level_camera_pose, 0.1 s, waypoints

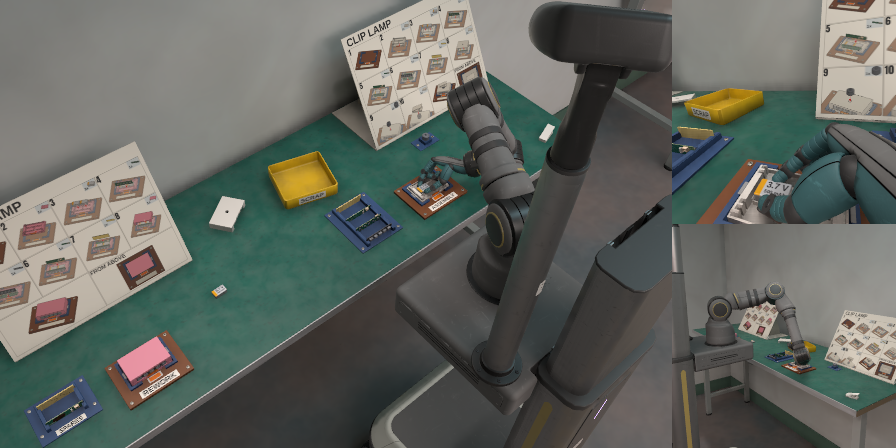R 202 1229 1142, -64 62 -44, -59 -4 80, 6, tips 13 25 104, 13 51 105, 6 38 53. Base. Camera 1252, -1 77 64, 100 1 0
R551807535436562456441496580006t500500500i500500500m500500500 B500500500

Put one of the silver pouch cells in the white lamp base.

R551808535436563456441496580000t500508498i501491498 B500500499
